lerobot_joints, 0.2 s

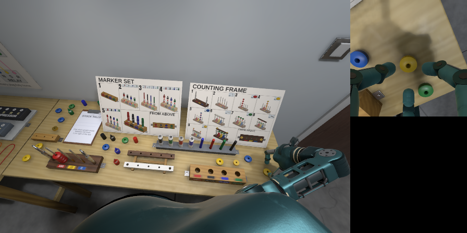R joints 102 44 63 41 -103 100, 38 -525 841, 0 0 -100, -98 20 0, 45, tips 0 -31 152, 27 15 152, -26 15 153. Torso joints 618. Base. Head -35 52. Camera 92 -43 1506, 51 -35 -79, -57 -82 0
{"j1.pos": 102.3, "j2.pos": 44.0, "j3.pos": 62.6, "j4.pos": 41.2, "j5.pos": -103.1, "j6.pos": 100.3, "grip.pos": 30, "thumb_x.pos": 0.0, "thumb_y.pos": -30.6, "thumb_z.pos": 152.5, "index_x.pos": 26.7, "index_y.pos": 15.4, "index_z.pos": 152.3, "middle_x.pos": -26.4, "middle_y.pos": 15.2, "middle_z.pos": 152.7, "t1.pos": 617.8, "forward.pos": 0.0, "left.pos": 0.0, "turn_left.pos": 0.0, "pan.pos": -34.9, "tilt.pos": 52.0}

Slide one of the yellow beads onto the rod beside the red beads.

{"j1.pos": 102.3, "j2.pos": 43.4, "j3.pos": 58.9, "j4.pos": 40.6, "j5.pos": -99.8, "j6.pos": 97.5, "grip.pos": 30, "thumb_x.pos": 0.0, "thumb_y.pos": -30.6, "thumb_z.pos": 152.4, "index_x.pos": 27.3, "index_y.pos": 15.9, "index_z.pos": 152.2, "middle_x.pos": -26.6, "middle_y.pos": 14.9, "middle_z.pos": 152.6, "t1.pos": 617.8, "forward.pos": 0.0, "left.pos": 0.0, "turn_left.pos": 0.0, "pan.pos": -34.8, "tilt.pos": 52.0}
